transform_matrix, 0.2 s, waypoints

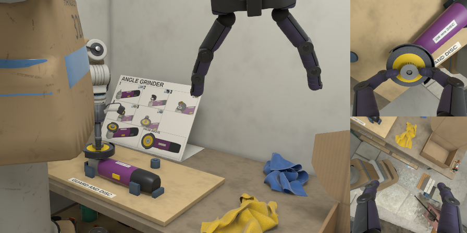R 306 -178 1235, 27 24 -93, 87 -48 13, 126, tips 0 -74 146, 0 74 147. L 206 564 890, 0 0 -100, -11 -99 0, 40, tips 0 29 130, 0 -28 130. Base. Camera 53 -583 1316, 33 91 -27, 94 -33 4
right matrix: 0.417 0.869 0.268 0.306 0.844 -0.480 0.241 -0.178 0.338 0.125 -0.933 1.235; gripper: 0.126; thumb: 0.000 -0.074 0.146; index: 0.000 0.074 0.147
left matrix: 0.994 -0.113 0.002 0.206 -0.113 -0.994 -0.005 0.564 0.003 0.005 -1.000 0.890; gripper: 0.040; thumb: 0.000 0.029 0.130; index: 0.000 -0.028 0.130
base: 0.000 0.000 0.000

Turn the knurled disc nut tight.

right matrix: 0.417 0.868 0.268 0.306 0.844 -0.480 0.241 -0.178 0.338 0.126 -0.933 1.235
left matrix: 0.992 -0.123 0.003 0.207 -0.123 -0.992 -0.001 0.564 0.004 0.001 -1.000 0.889; gripper: 0.037; thumb: 0.000 0.026 0.130; index: 0.000 -0.025 0.130
